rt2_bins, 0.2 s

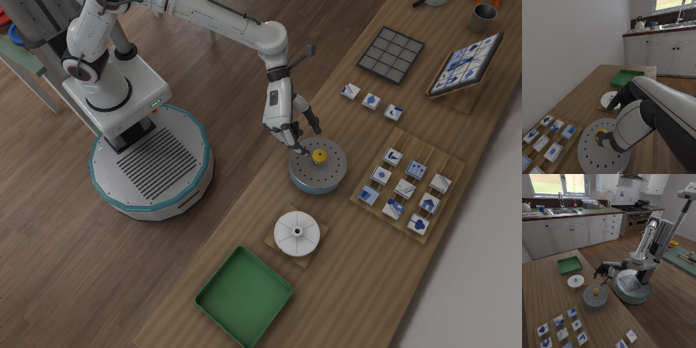R 759 321 200, 65 23 -72, 35 -94 1, 37, tips 21 26 176, 21 107 178, 9 62 106, -14 57 94, -31 56 85. Camera 1050 -104 1092, -32 25 -91, 68 74 -3

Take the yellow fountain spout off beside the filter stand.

0 128 129 123 128 128 129 185 128 128 128 128 128 128 128 128 128 128 128 128 128 128 128
